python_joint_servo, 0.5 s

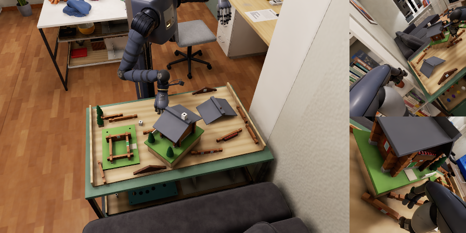R joints -24 13 21 133 -11 -93 57, 297 -443 85, 0 0 -100, 32 -95 1, 24, tips 15 27 125, 24 66 125, 6 66 125, -10 40 66, -22 39 59. L joints 30 66 -6 135 99 -72 -6, 389 191 379, 13 -22 -97, -48 84 -26, 96, tips 15 12 123, 21 -106 124, 4 -106 125, -13 -107 122, -28 -104 102. Torso joints 718. Base. Camera 761 -1305 1144, -28 61 -74, 91 42 -1
right.servo_j([-0.419, 0.233, 0.374, 2.314, -0.196, -1.631, 0.993])
right.gripper.move(0.024)
right.move_thumb(0.015, 0.027, 0.125)
right.move_index(0.024, 0.066, 0.125)
right.move_middle(0.006, 0.066, 0.125)
right.move_ring(-0.010, 0.040, 0.066)
right.move_little(-0.022, 0.039, 0.059)
left.servo_j([0.532, 1.148, -0.107, 2.352, 1.722, -1.248, -0.108])
left.gripper.move(0.096)
left.move_thumb(0.015, 0.012, 0.123)
left.move_index(0.021, -0.106, 0.124)
left.move_middle(0.004, -0.106, 0.125)
left.move_ring(-0.013, -0.107, 0.122)
left.move_little(-0.028, -0.104, 0.102)
torso.move(0.718)
base.move(0.000, 0.000, 0.000)

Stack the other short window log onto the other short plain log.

right.servo_j([-0.383, 0.236, 0.316, 2.228, -0.234, -1.586, 1.034])
right.move_index(0.024, 0.067, 0.125)
right.move_middle(0.006, 0.067, 0.125)
right.move_little(-0.021, 0.039, 0.058)
